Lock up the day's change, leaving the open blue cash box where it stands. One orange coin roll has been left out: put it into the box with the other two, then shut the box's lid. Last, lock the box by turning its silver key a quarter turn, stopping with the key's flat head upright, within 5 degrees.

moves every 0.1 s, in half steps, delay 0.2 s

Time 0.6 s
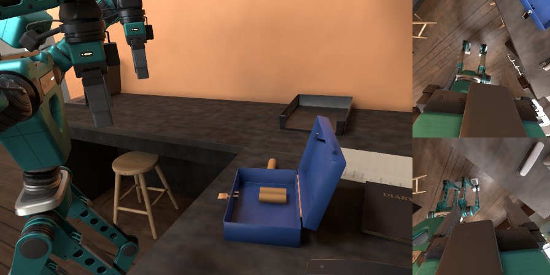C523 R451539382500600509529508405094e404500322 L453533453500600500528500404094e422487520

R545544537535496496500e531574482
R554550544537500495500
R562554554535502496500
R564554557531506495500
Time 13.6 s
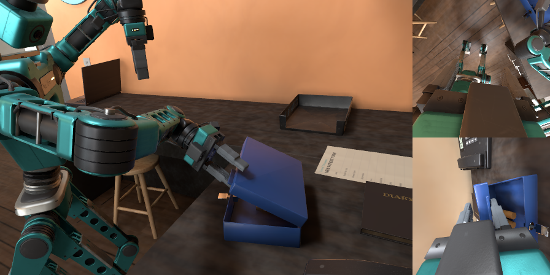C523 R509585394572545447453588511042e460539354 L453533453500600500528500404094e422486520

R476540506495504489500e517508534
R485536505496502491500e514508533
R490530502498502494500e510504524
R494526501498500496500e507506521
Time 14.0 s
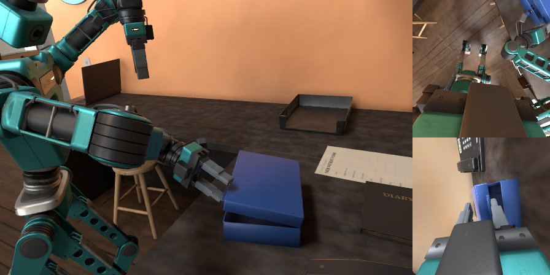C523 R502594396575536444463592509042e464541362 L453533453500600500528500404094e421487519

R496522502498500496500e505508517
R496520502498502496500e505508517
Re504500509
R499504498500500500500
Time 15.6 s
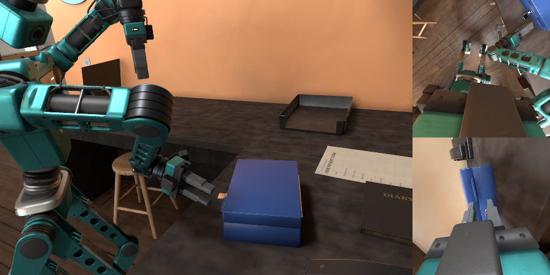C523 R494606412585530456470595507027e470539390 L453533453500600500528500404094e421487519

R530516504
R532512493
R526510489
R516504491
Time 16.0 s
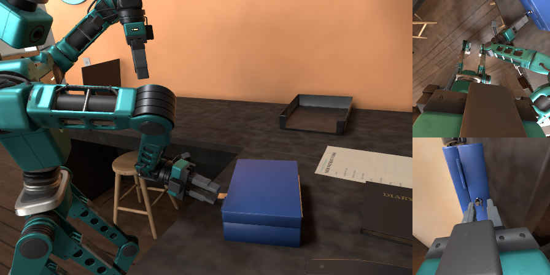C523 R499610417587529460472596507027e470540392 L453533453500600500528500404094e421487519

R506502498
hold
R498500501500500500473
hold
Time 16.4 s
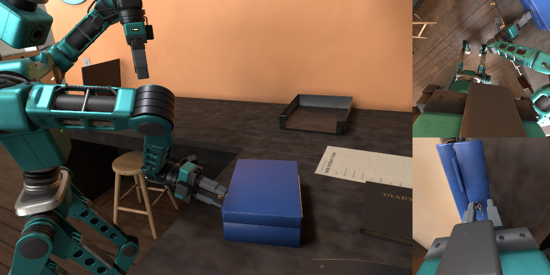C523 R502611415587529460471596507027e470540391 L453533453500600500528500404094e421487519

hold
hold
hold
hold
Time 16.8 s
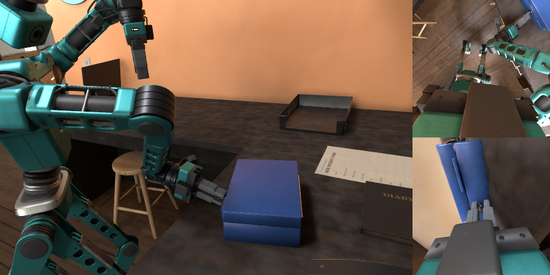C523 R502611415587528460472596507009e470540391 L452533453500600500528500404094e421487519

hold
hold
R498504501521506498500
R498504501543512488500
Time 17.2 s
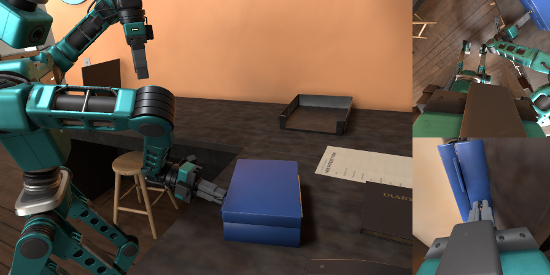C523 R502611415588526460474596507008e469541392 L453533453500600500528500404094e421487519

R498504501563520479500
R498504501576524474500e494522466
R498502501582526469500e497510482
R500502500584526468500e499498494
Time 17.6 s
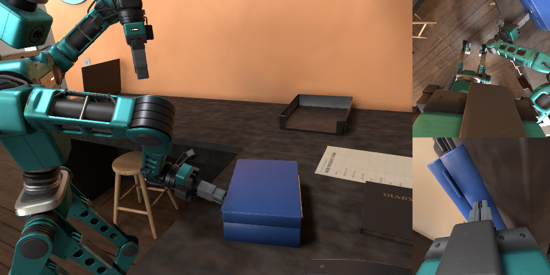C523 R501611415588527460496587549006e469545386 L453533453500600500528500404094e421487520

R500500500586526467500e499498494
R500500500584526468500e500494496
R499500498572524471500e499502492
R499498498559522475500
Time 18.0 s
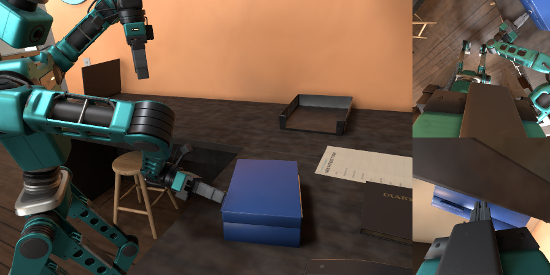C523 R501611416588529462527537589004e468545385 L453533453500600500528500404094e422486520

R498498496541520480500
R498498496526518484500e497514503
R498498496513514490500
hold
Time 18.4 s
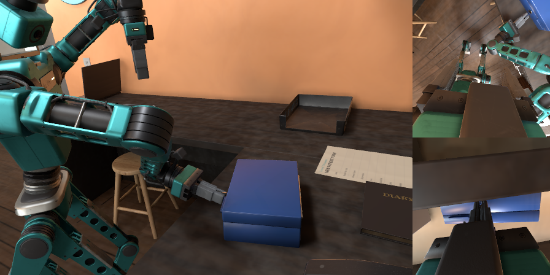C523 R501612416588531463539500592006e468547382 L453533453500600500528500404094e422487520

hold
R498498494502506495525
hold
hold
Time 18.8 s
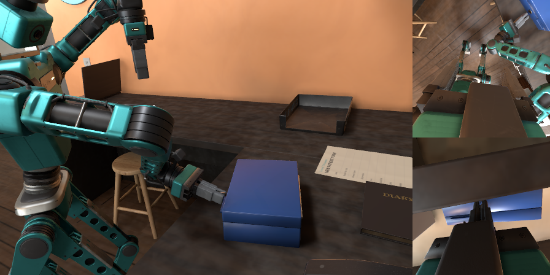C523 R501612416588531463539499592005e468547382 L453533453500600500528500404094e422486520

hold
hold
R500500500500502500500
R496498502500502500513
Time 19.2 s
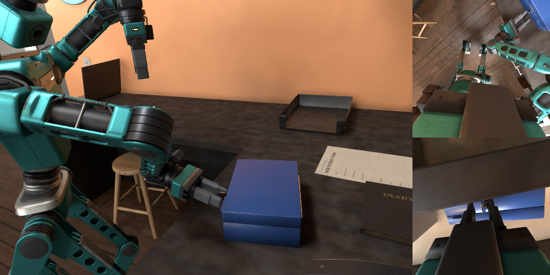C523 R501611416587529461541498591031e468548382 L453533453500600500528500404094e422486520

R482494510
R468486516499500503526
R459476520501500508500e507478517
R455466522505500515533e510460518
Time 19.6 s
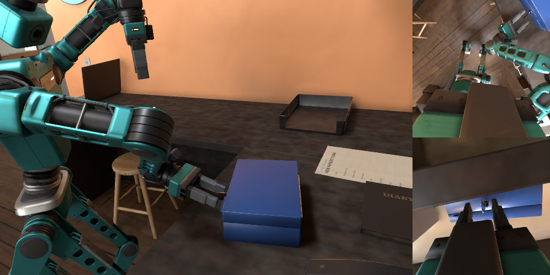C523 R496609418587531461542499591057e468548384 L453533453500600500528500404094e422487520

R456462519506500524500e509446511
R461462517507500525524e507446501
R472470512505500522500
R482480508503502516500
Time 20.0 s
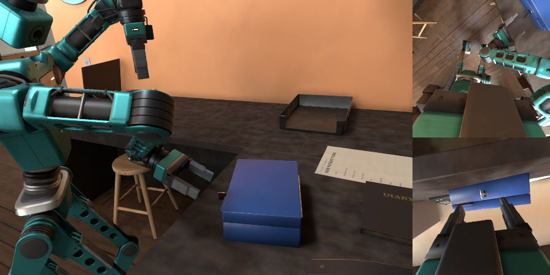C523 R488602422581545463541501591088e470538386 L453533453500600500528500404094e421487519

R491490504
R496496502501500502500
hold
hold
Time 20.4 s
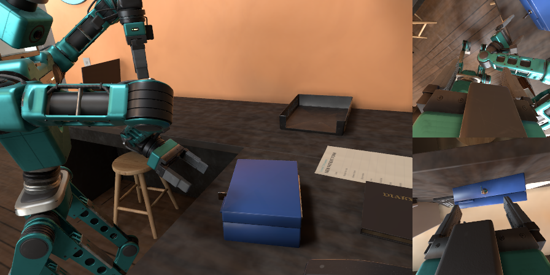C523 R485599423577551463542503591094e470535385 L453533453500600500528500404094e421487519

hold
hold
hold
hold
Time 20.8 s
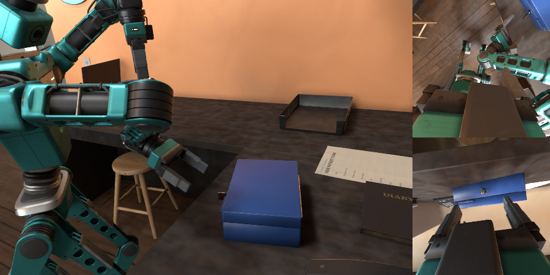C523 R485599423578551463542503591094e470535385 L453533453500600500528500404094e421487519

hold
hold
hold
hold
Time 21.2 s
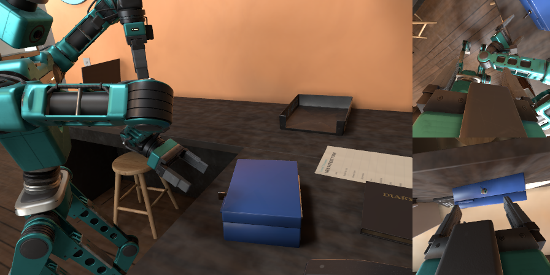C523 R485599423578551463542503591094e470535385 L453533453500600500528500404094e421487519

done
